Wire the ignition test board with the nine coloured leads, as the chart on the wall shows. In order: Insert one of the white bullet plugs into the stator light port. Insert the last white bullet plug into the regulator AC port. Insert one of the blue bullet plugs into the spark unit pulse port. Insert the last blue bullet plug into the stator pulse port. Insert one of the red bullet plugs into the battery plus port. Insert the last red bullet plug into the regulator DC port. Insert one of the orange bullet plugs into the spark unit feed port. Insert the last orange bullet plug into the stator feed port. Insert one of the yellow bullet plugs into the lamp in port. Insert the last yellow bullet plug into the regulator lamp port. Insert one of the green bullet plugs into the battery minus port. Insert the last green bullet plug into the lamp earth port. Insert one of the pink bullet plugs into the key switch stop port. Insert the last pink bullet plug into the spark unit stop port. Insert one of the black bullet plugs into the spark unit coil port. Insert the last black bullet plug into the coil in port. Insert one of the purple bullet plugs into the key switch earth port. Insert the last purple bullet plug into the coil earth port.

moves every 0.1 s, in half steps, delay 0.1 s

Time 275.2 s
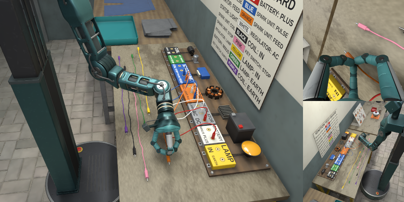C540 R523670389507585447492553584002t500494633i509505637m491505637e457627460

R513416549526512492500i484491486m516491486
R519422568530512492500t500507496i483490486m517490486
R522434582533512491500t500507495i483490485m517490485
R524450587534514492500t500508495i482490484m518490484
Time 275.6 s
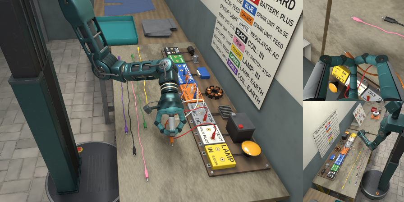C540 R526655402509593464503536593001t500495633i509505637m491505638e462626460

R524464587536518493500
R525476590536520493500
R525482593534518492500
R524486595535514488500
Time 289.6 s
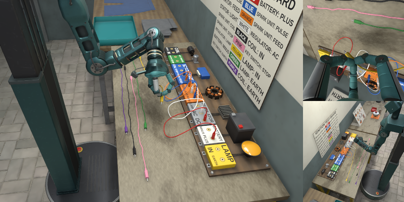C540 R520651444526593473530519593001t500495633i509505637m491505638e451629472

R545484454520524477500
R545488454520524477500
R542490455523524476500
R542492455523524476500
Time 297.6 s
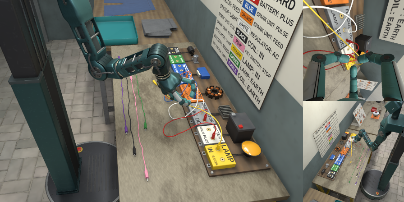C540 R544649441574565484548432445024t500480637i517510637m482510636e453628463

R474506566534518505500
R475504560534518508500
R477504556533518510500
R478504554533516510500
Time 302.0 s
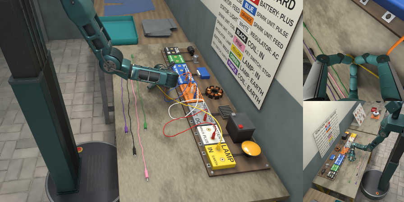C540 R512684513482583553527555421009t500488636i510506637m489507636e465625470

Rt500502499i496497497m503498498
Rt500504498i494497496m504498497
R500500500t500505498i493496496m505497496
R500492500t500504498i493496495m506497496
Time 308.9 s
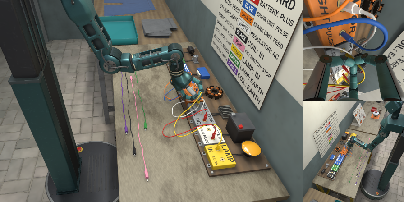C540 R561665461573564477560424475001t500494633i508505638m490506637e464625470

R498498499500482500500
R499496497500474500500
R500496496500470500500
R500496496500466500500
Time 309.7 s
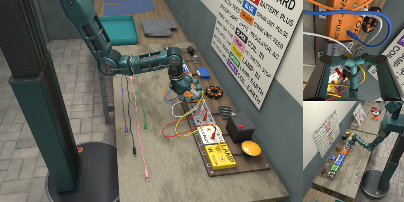C540 R561664461576564505565424499001t500494633i508505638m490506637e464625466

R500502500500480500500
R499502497500488500500
hold
hold
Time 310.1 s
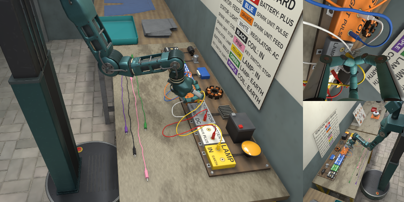C540 R561664460575565514565424507001t500494633i508505638m490506637e465625465

hold
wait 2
R501500503
hold
hold
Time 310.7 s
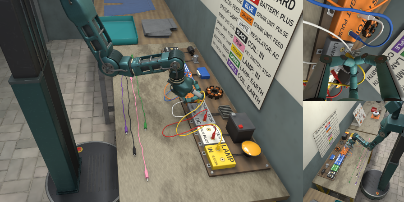C540 R561664461575565514565424507001t500494633i508505638m490506637e465625465

hold
R503488499499500495500
R505478499498500492500
R510482499
R514494499
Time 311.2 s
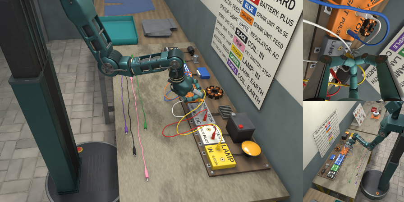C540 R562661461577562514562422508001t500494633i508505638m490506637e465625465

R514510499
R510520499
R500524500
R490518501
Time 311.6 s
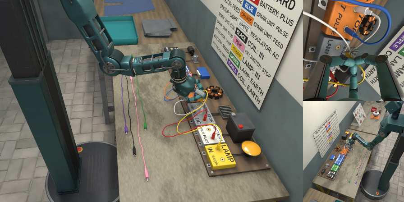C540 R564664460577562514562422508001t500494633i508505638m490506637e466624465

R483510502
R480502502
R475502504
R473500503
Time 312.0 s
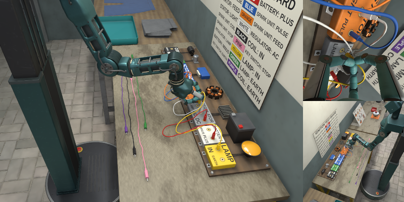C540 R561666461577562514562422508001t500494633i508505638m490506637e462626465

R472500505
R470500504
R470500504
R473500503
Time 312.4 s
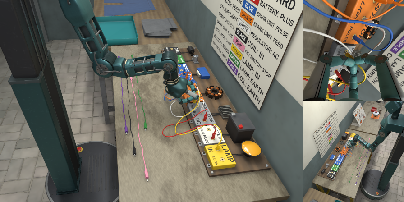C540 R555666462577562514562422508001t500494633i508505638m490506637e457628466

R475500504
R477500503
R475500504
R476500502
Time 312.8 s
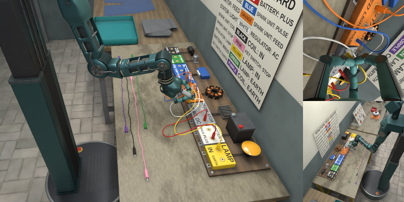C540 R550666462577562514562422508001t500494633i508505638m490506637e452629467

hold
R503498499
R516500500
R522500498
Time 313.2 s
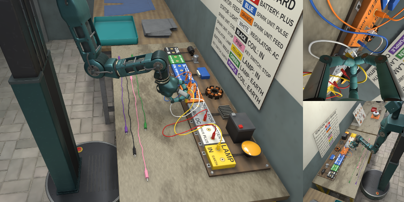C540 R548665463577562514562422508001t500494633i508505638m490506637e451629467

R525498496
R528498495
R530498496
R527500497
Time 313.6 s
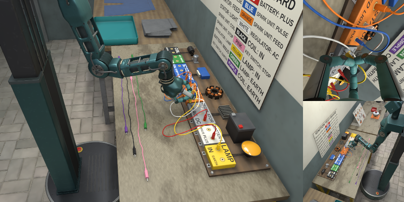C540 R553665462577562514562422508001t500494633i508505638m490506637e457628466

R525498496
R523498497
R525498496
R524500498
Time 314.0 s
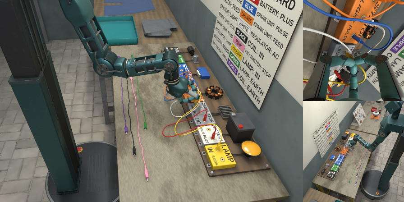C540 R558665461577562514562422508001t500494633i508505638m490506637e461626465

R517498498
hold
hold
hold
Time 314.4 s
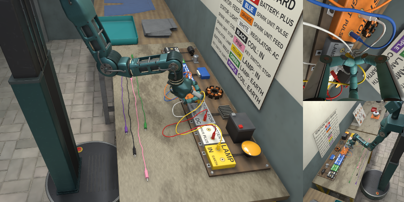C540 R561665461577562514562422508001t500494633i508505638m490506637e463625465

hold
hold
R501500498
R501502498
R501504498
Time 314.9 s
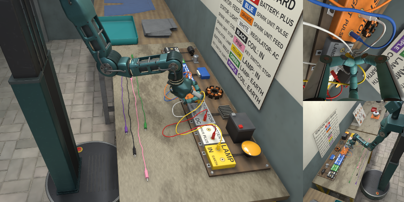C540 R561665461577562514562422508001t500494633i508505638m490506637e463625465

R500506500
R500508500
R497512501499500502500
R497512501
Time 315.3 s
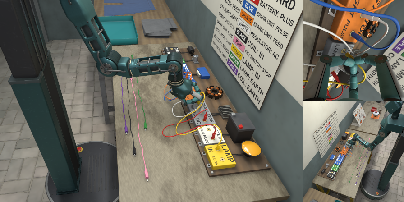C540 R561667461577562514562422508001t500495633i509505638m490506637e463625465

R498514499t500508494
R498516499499500502500
hold
R500510500
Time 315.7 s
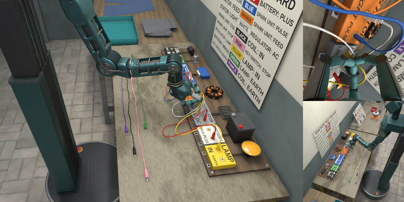C540 R561668461577563513562422509001t500495633i509505638m490506637e463625465

hold
hold
R498512499
R498516499500500504500
R496522500
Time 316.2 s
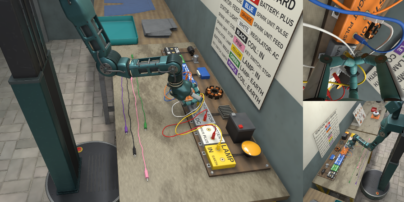C540 R561668461577563513562422509001t500495633i509505638m490506637e463625465

R494526499499500506500
hold
hold
R500510500502500501500
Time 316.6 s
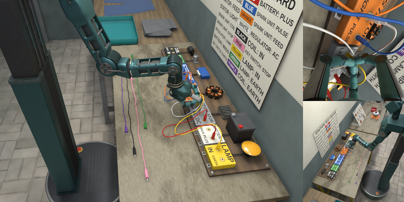C540 R561670461576564513563423509001t500495633i509505638m490506637e464625465

R503502499501500498500
R503500499
hold
hold
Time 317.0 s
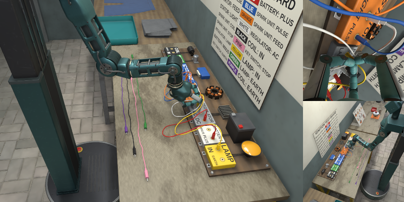C540 R561670461576563514562422509001t500495633i509505638m490506637e463625465

hold
Rt500503497i487492488m512493489
Rt500493501i499499495m501499495
Rt500486504i507504499m493504499
Rt500487504i509505499m492505499
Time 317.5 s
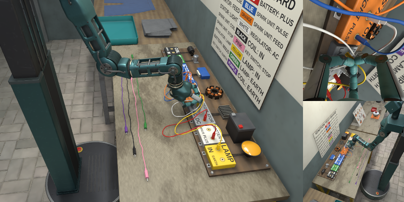C540 R561670461576563513562422509006t500490633i510506636m489506635e463625465

Rt500489504i510506501m492505502
Ri505503500m494503501
Rt500495501i501501500m496502501
R496502500
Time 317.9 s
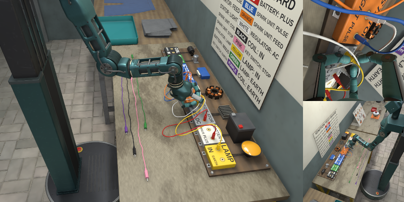C540 R561669461577563513562422509023t500482635i518510636m482510636e463625465

R477486501502502501500t500495502
R455464502503504502500
R443440516507510504500t500499501m500500501
R437430533511516504500t500502499m502499500
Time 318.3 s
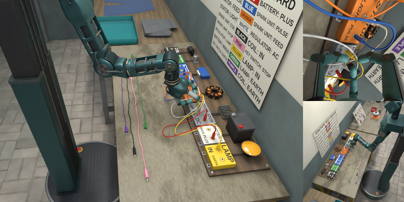C540 R554662461576564512564423505027t500478637i517510636m481511637e458627466

R439432555518522501500
R444444569524526498500
R448458579529526498500t500501500
R449472581530526501500
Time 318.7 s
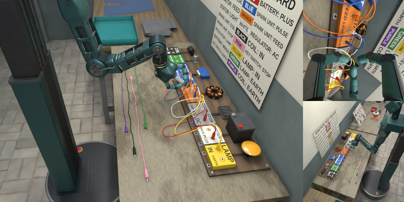C540 R542651474578562508563424482024t500480636i517510636m482510637e449630469

R450486580529524505500
R452494576531522511500
R455498571531520515500
R458502566529518519500
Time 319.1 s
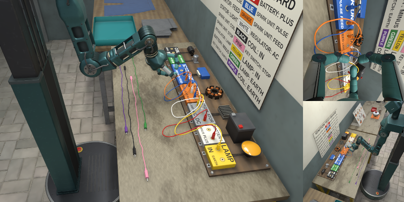C540 R532648490575566508562435457024t500480636i517510636m482510637e442631471

R460504562529518521500
R462502559528516523500
R465502558526516527500
R466502556524514527500
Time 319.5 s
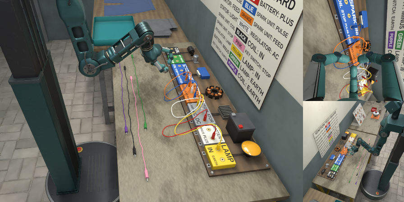C540 R524649502565575513564455438024t500480636i517510636m482510637e442631472

R466504556523512529500
R466504556522512531500
R466502556518510533500
R466502556517508535500
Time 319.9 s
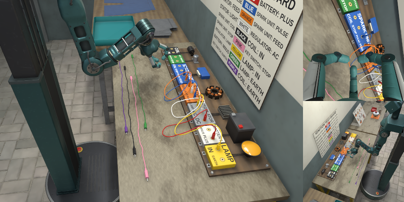C540 R516650514549585519565479427024t500480636i517510636m482510637e445630474

R466502556513506537500
R464502560510506538500
R461502565509504537500
R456504569509506537500
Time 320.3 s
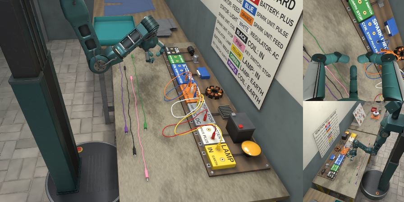C540 R508651527526593525565502424024t500480636i517510636m482510637e450629477

R454504573512510535500
R450506575513516533500
R452508576516520528500
R453510574518524524500
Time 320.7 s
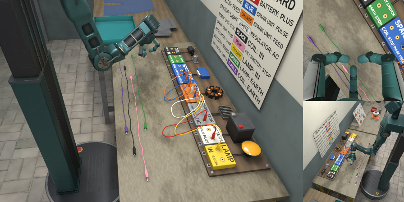C540 R498652543507595531553523419024t500480636i517510636m482510637e451629480

R451514573522526522500
R447518576522526522500
R448528579521524524500
R448540579521522524500
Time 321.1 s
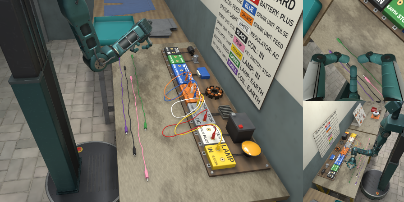C540 R487656559498590543533541415024t500480636i517510636m482510637e444630479

R455558571519522523500
R464570560518520522500
R478574543513516514500
R489566528508510507500
